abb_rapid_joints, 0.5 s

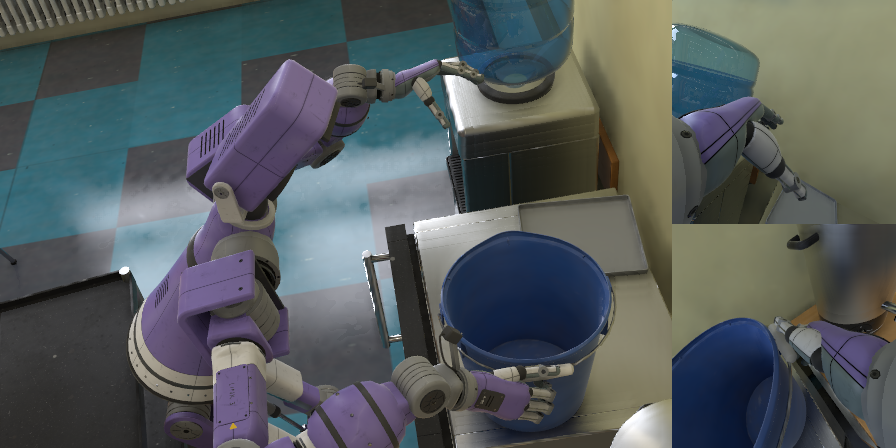R joints 125 96 -93 120 -95 45 -91, 493 -329 215, 36 73 -58, 77 -58 -26, 0, tips 64 96 80, 23 80 105, 4 84 111, -14 78 106. L joints 56 47 6 141 36 -84 84, 506 249 330, 70 -50 -51, -70 -62 -35, 96, tips 15 12 123, 21 -106 124, 4 -106 125, -13 -107 122. Torso joints 430. Camera 347 -1193 1457, -7 71 -70, 98 -7 -17
T_ROB_R: MoveAbsJ [125.0,95.9,-92.5,119.9,-95.3,44.9,-90.7], vmax, fine, tool0;
T_ROB_R: g_MoveTo 0.0;
T_ROB_R: Set_thumb [63.9,96.0,80.0];
T_ROB_R: Set_index [23.0,80.3,104.9];
T_ROB_R: Set_middle [4.4,83.9,111.5];
T_ROB_R: Set_ring [-13.6,78.0,105.6];
T_ROB_L: MoveAbsJ [55.7,47.3,6.3,140.5,35.6,-83.9,84.3], vmax, fine, tool0;
T_ROB_L: g_MoveTo 96.0;
T_ROB_L: Set_thumb [15.0,12.0,123.1];
T_ROB_L: Set_index [21.1,-105.6,124.2];
T_ROB_L: Set_middle [4.0,-106.2,125.3];
T_ROB_L: Set_ring [-12.6,-106.9,121.5];
Set_torso [430.4];

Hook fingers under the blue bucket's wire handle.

T_ROB_R: MoveAbsJ [128.2,93.7,-85.7,118.5,-90.5,53.7,-90.4], vmax, fine, tool0;
T_ROB_R: Set_thumb [64.3,95.7,80.2];
T_ROB_R: Set_index [23.0,80.9,105.1];
T_ROB_R: Set_middle [4.4,83.8,111.4];
T_ROB_L: MoveAbsJ [55.7,47.3,6.4,140.5,35.7,-83.9,84.3], vmax, fine, tool0;
